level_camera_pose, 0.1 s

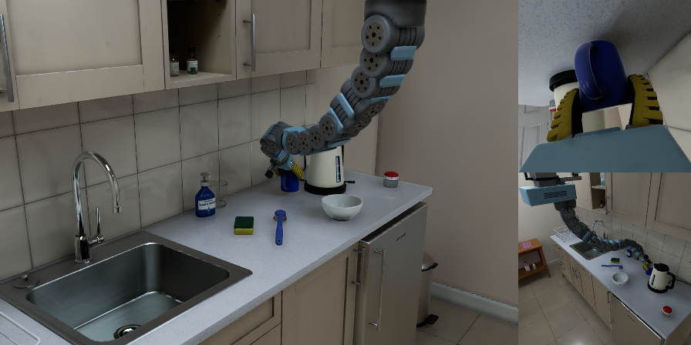R 129 638 2130, 33 71 62, -88 0 47, 74. Base. Camera 1636, 0 28 96, 100 0 0
R532660782533571562412500547074 B500500500

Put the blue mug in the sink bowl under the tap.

R528654777528571565408500540064
